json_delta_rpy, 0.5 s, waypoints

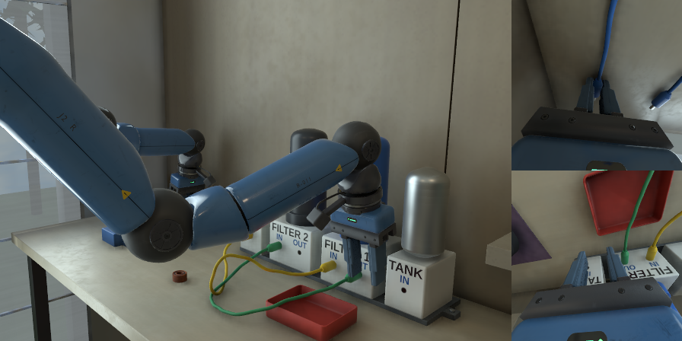R 645 -288 93, 20 4 -98, -17 98 0, 36. L 646 467 15, -3 21 -98, -99 -15 0, 16. Base. Camera 83 -827 410, 52 83 -19, 85 -53 1

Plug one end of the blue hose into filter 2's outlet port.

{"right": {"position": {"x": 0.0, "y": 0.0, "z": -0.1}}, "left": {"position": {"x": -18.0, "y": -37.7, "z": 54.4}, "rotation": {"roll": 0.1, "pitch": 0.0, "yaw": -7.8}, "grip": 0.00}}
